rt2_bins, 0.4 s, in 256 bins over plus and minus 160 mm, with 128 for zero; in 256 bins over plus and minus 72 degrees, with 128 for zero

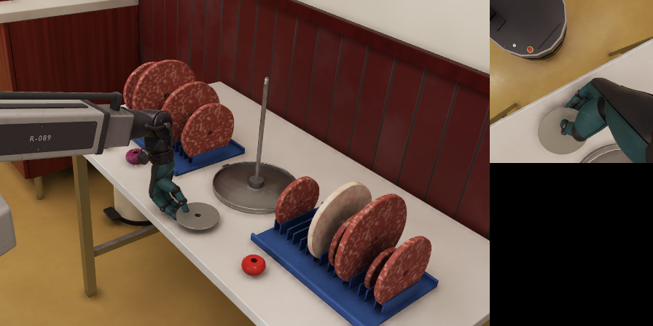R 541 -185 25, 2 -79 -62, -2 62 -79, 22, tips 15 29 122, 21 66 123, 4 66 123, -12 68 120, -28 68 108. Base. Camera -418 -869 886, 76 40 -52, 51 -86 7

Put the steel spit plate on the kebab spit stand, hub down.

0 128 126 128 128 128 128 193 128 128 128 128 128 128 128 128 128 128 128 128 128 128 128 128 128 128
